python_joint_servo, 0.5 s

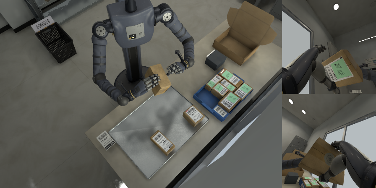R joints 37 20 -26 86 137 -65 -64, 504 -5 329, -21 94 -27, 13 30 94, 96, tips 15 -15 121, 21 111 121, 4 110 123, -13 109 120, -28 105 102. L joints 12 34 -14 116 137 -31 -64, 485 86 338, 28 -94 -19, -33 9 -94, 96, tips 15 31 111, 21 -124 112, 4 -125 113, -12 -126 109, -29 -121 89. Torso joints 703. Base. Camera 1145 -237 1426, -46 11 -88, 30 95 -4
right.servo_j([0.642, 0.348, -0.451, 1.502, 2.383, -1.143, -1.109])
right.gripper.move(0.096)
right.move_thumb(0.015, -0.015, 0.121)
right.move_index(0.021, 0.111, 0.121)
right.move_middle(0.004, 0.110, 0.123)
right.move_ring(-0.013, 0.109, 0.120)
right.move_little(-0.028, 0.105, 0.102)
left.servo_j([0.212, 0.601, -0.247, 2.022, 2.399, -0.540, -1.125])
left.gripper.move(0.096)
left.move_thumb(0.015, 0.031, 0.111)
left.move_index(0.021, -0.124, 0.112)
left.move_middle(0.004, -0.125, 0.113)
left.move_ring(-0.012, -0.126, 0.109)
left.move_little(-0.029, -0.121, 0.089)
torso.move(0.703)
base.move(0.000, 0.000, 0.000)

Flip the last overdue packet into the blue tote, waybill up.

right.servo_j([0.658, 0.225, -0.359, 1.358, 2.541, -1.342, -1.056])
right.gripper.move(0.095)
right.move_thumb(0.012, 0.000, 0.123)
right.move_index(0.021, 0.099, 0.124)
right.move_middle(0.004, 0.103, 0.124)
right.move_ring(-0.012, 0.102, 0.122)
right.move_little(-0.028, 0.106, 0.102)
left.servo_j([0.136, 0.435, -0.185, 2.101, 2.402, -0.546, -1.269])
left.move_little(-0.029, -0.121, 0.088)
